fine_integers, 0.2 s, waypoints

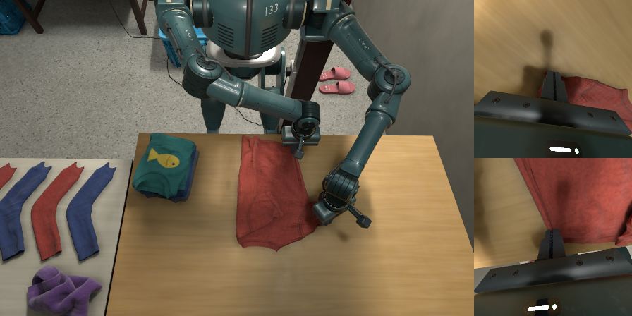R 384 169 25, -1 3 -100, 0 -100 -3, 3. L 624 244 29, 18 10 -98, 48 -88 -1, 2. Base. Camera 817 -41 859, -43 2 -90, 0 100 2
38371,16863,2491,-31146,57,82,286,62371,24430,2871,-29735,-7595,-3069,190,0,0,0

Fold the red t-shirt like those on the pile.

38401,17017,2191,-31267,59,119,301,62452,24845,2270,-29724,-7609,-3081,307,-7,-15,-1
